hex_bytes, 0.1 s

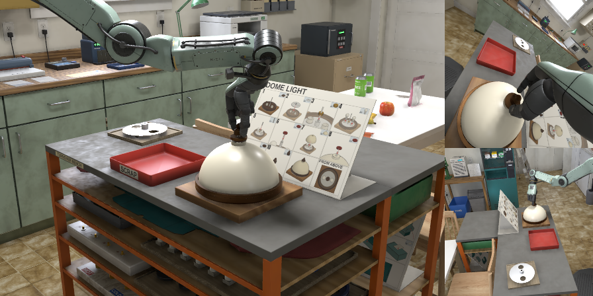R 41 403 1396, 0 100 0, -39 0 92, 22, tips 20 27 149, 20 84 150, 8 52 86, -13 48 77. Base. Camera 606, 0 31 95, 100 1 0

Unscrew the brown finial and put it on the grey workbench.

7FA7F97FF805800999D058008008008008008008007FC817800800800800800800
